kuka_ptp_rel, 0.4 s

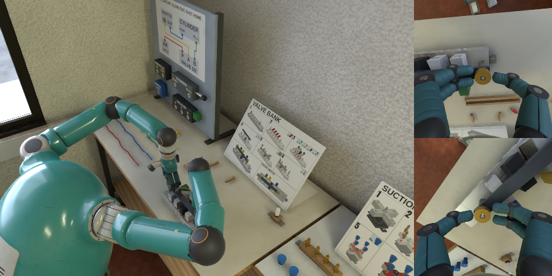R joints 67 113 -28 135 -68 85 -163, 344 -330 78, 0 0 -100, 84 54 -1, 30, tips 0 -24 129, 12 23 130, -12 23 131. L joints 131 22 -77 89 -76 89 163, 397 -128 78, 0 1 -100, 38 93 1, 30, tips 0 24 129, 12 -23 130, -12 -23 131. Torso joints 379. Base. Camera -255 -853 1048, 61 50 -61, 64 -77 1

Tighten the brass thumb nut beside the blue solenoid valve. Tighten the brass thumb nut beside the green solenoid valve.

R: PTP_REL {A1 -0.02, A2 -0.09, A3 0.08, A4 0.03, A5 -0.04, A6 0.01, A7 0.09}
R: GRIP(23.9)
R: SET_thumb({thumb_x 0.0, thumb_y 5.9, thumb_z 0.0})
R: SET_index({index_x 0.0, index_y -5.0, index_z 0.1})
R: SET_middle({middle_x 0.0, middle_y -5.1, middle_z -0.9})
L: PTP_REL {A1 -0.01, A2 -0.02, A3 0.02, A4 -0.05, A5 0.02, A6 0.12, A7 0.06}
L: GRIP(23.6)
L: SET_thumb({thumb_x 0.0, thumb_y -5.9, thumb_z 0.0})
L: SET_index({index_x 0.0, index_y 4.1, index_z 0.1})
L: SET_middle({middle_x 0.0, middle_y 3.9, middle_z 0.1})
